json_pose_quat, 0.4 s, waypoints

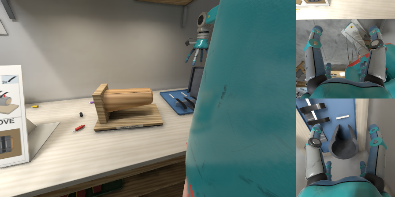R 199 -829 1089, 0 -3 -100, -16 -99 3, 126, tips 0 -73 123, 72 0 123, 0 72 123, -72 0 123. L 351 -49 1260, 0 0 -100, 0 -100 0, 126, tips 0 73 123, 73 0 123, 0 -73 123, -73 0 123. Base. Head -59 27. Camera 122 -79 1177, 45 -77 -45, -86 -51 0
{"right": {"position": [0.199, -0.829, 1.089], "rotation": [0.015, 0.997, -0.082, 0.003], "gripper": 0.126, "thumb": [0.000, -0.073, 0.123], "index": [0.072, 0.000, 0.123], "middle": [0.000, 0.072, 0.123], "ring": [-0.072, 0.000, 0.123]}, "left": {"position": [0.351, -0.049, 1.260], "rotation": [0.001, 1.000, 0.000, -0.001], "gripper": 0.126, "thumb": [0.000, 0.073, 0.123], "index": [0.073, 0.000, 0.123], "middle": [0.000, -0.073, 0.123], "ring": [-0.073, 0.000, 0.123]}, "base": [0.000, 0.000, 0.000], "head": [-1.038, 0.471]}

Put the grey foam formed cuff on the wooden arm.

{"right": {"position": [0.178, -0.838, 1.102], "rotation": [0.023, 0.994, -0.108, 0.008]}}
